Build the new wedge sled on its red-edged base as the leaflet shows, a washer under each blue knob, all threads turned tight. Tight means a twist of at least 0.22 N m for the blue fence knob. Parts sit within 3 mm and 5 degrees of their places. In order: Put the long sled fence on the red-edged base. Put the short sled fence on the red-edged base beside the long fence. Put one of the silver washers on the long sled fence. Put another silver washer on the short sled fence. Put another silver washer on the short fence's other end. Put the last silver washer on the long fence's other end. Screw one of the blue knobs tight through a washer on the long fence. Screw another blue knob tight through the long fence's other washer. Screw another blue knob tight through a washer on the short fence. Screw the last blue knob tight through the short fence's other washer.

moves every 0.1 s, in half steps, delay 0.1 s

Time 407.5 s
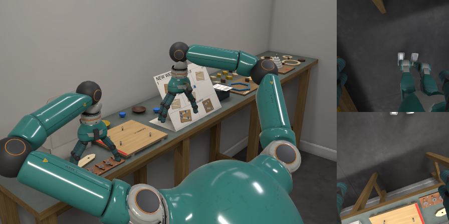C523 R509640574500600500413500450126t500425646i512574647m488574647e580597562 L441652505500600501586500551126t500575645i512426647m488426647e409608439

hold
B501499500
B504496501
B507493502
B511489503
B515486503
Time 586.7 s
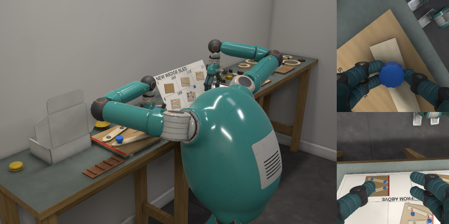C523 R557672725499600500435500424049t500466646i512532647m488532647e629627714 L474698662500600501519501402027t500522645i512479646m488478646e431647600

hold
L503500499
L506500500
L515500501
L520500503
L525500502
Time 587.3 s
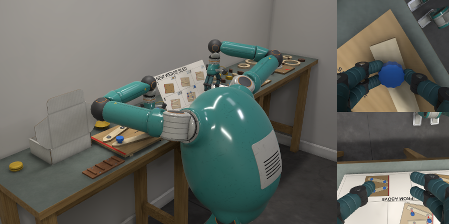C523 R557673725500600500435500424049t500466646i512532647m488532647e629627714 L475698662500600501520501402027t500522645i512479646m488478646e432647601

L526500503
L526500503
L524500504
L522500504
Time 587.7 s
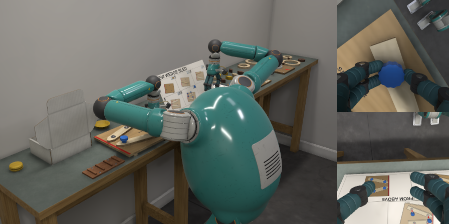C523 R557673725500600500435500424049t500466646i512532647m488532647e629627714 L481698662500600501519501402027t500522645i512479646m488478646e434647604

L520500503
L516500502
L510500502
L506500500
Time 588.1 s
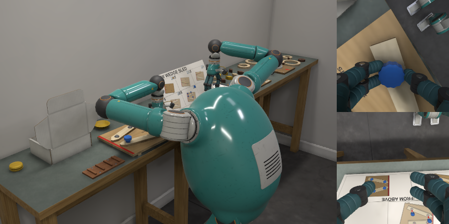C523 R557673725500600500435500424049t500466646i512532647m488532647e629627714 L485698663500600501519501402027t500522645i512479646m488478646e435647607

hold
hold
hold
L500500500498500499500t500487496i500510497m500510497
Lt500499500i500501500m500501500
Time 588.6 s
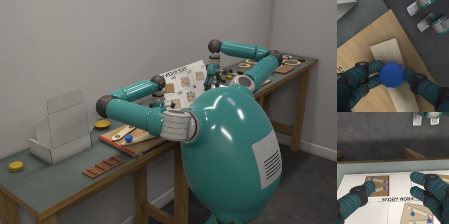C523 R557673725500600500435500424049t500466646i512532647m488532647e629627714 L485698663500600501519501402027t500522645i512479646m488478646e435647607

L500500500498500499500t500501500i500499500m500499500
Lt500502500i500497500m500497500
L500502500t500503500i500496500m500496500
Lt500506500i500494500m500494500
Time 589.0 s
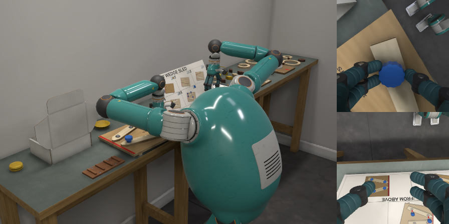C523 R557673725500600500435500424049t500466646i512532647m488532647e629627714 L485698663500600500519500402031t500524646i512477647m488476647e436647608

Lm500496500
Lm500498500
hold
L500502500
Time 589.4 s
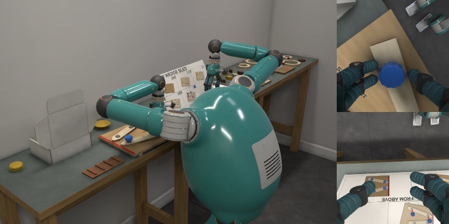C523 R557673725500600500435500424049t500466646i512532647m488532647e629627714 L485698663500600500519500402042t500530646i512471647m488471647e436647608

hold
hold
hold
L500488500
L499472497
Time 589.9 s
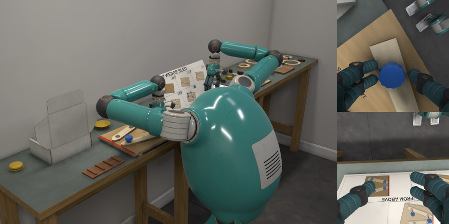C523 R557673725500600500435500424049t500466646i512532647m488532647e629627714 L485699663500600500519500402042t500530646i512471647m488471647e436648608

L496454488
L491446471
L482444438
L474452406
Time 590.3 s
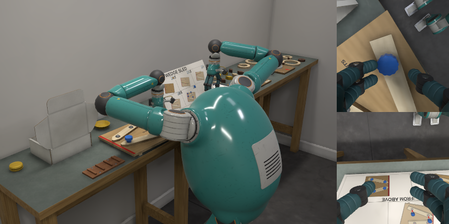C523 R557673726500600500435500424049t500466646i512532647m488532647e629627714 L485690660500600500519500402042t500530646i512471647m488471647e434643605

L470458387
L471462385
L471462385e473472386
L470464387
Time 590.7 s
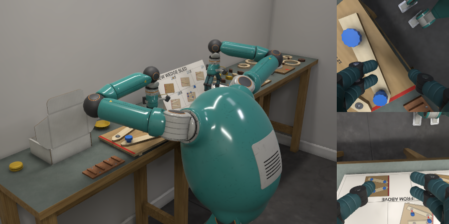C523 R557673725500600500435500424049t500466646i512532647m488532647e629627714 L479680638500600501519501402042t500530646i512471647m488471647e426638586

L473468397
L477472411
L484480439
L491488465
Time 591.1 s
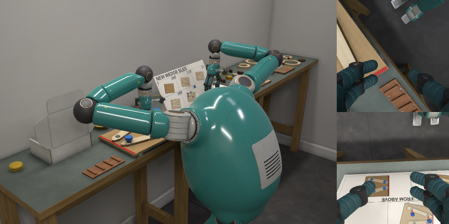C523 R557673725500600500435500424049t500466646i512532647m488532647e629627714 L473673615500600501519501402042t500530646i512471647m488471647e424633561

L495494483
hold
hold
hold
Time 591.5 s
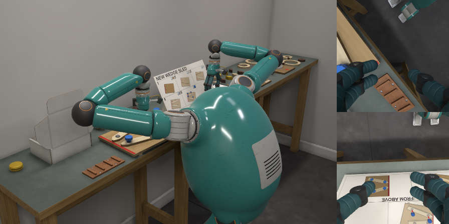C523 R557673725500600500435500424049t500466646i512532647m488532647e629627714 L471671610500600500519500402042t500530646i512471647m488471647e425632555

B501499497
B503497487
B505494474
B508490460
